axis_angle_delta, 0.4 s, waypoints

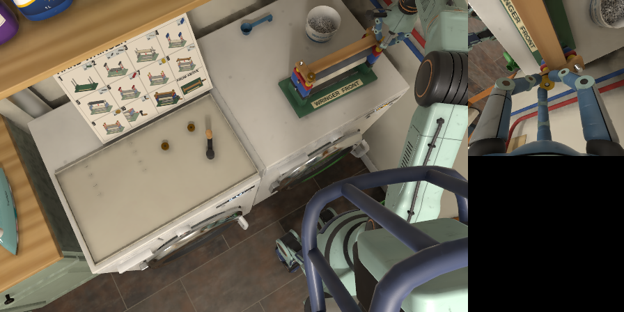R 447 -374 200, 0 0 -100, 50 -87 0, 18, tips 0 -16 145, 18 3 144, -16 2 144. Base. Camera 125 349 1125, 25 -15 -96, -51 -86 0

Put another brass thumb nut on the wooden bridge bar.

position: 0.3 -0.5 -0.1; rotation: 0.00 0.00 -1.00 52.0; gripper: 0.2; thumb: 0.1 0.5 -0.2; index: -2.0 0.4 -0.7; middle: 1.6 0.1 -0.6
base: 0.0 0.0 0.0
